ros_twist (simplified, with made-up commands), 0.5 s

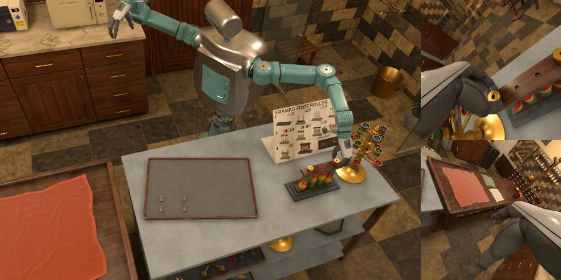R 445 -363 1315, 0 0 -100, 100 0 0, 96, tips 15 -12 123, 21 106 124, 4 106 125. L 141 765 997, -6 -13 -99, -39 -91 14, 21, tips 17 -28 124, 24 -64 125, 6 -65 125. Base. Camera 1384 906 2281, -54 -39 -75, -64 76 7

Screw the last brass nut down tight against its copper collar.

right_twist: {linear: {x: 0.000, y: 0.000, z: 0.000}, angular: {x: 0.00, y: 0.00, z: 0.00}}
right_gripper: {position: 0.096}
right_thumb: {thumb_x: 0.000, thumb_y: 0.000, thumb_z: 0.000}
right_index: {index_x: 0.000, index_y: 0.000, index_z: 0.000}
right_middle: {middle_x: 0.000, middle_y: 0.000, middle_z: 0.000}
left_twist: {linear: {x: 0.002, y: -0.001, z: 0.000}, angular: {x: 0.01, y: 0.02, z: -1.98}}
left_gripper: {position: 0.007}
left_thumb: {thumb_x: -0.003, thumb_y: 0.001, thumb_z: 0.001}
left_index: {index_x: 0.000, index_y: 0.000, index_z: 0.000}
left_middle: {middle_x: 0.000, middle_y: 0.000, middle_z: 0.000}
cmd_vel: {linear: {x: 0.000, y: 0.000}, angular: {z: 0.000}}
